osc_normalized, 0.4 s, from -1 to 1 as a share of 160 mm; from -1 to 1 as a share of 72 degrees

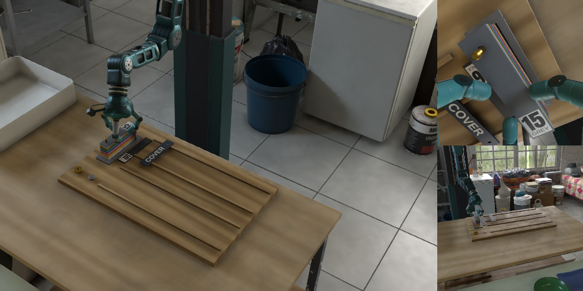R 478 20 85, -1 0 -100, -92 -40 1, 46, tips 0 -32 137, 27 16 138, -27 15 138. Base. Camera 1698 1014 1326, -69 -35 -64, -48 88 3

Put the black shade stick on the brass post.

[0.000, -0.003, 0.045, 0.000, 0.000, 0.000, 0.31, 0.000, 0.000, 0.000, 0.000, 0.000, 0.000, 0.000, 0.000, 0.000, 0.000, 0.000, 0.000]
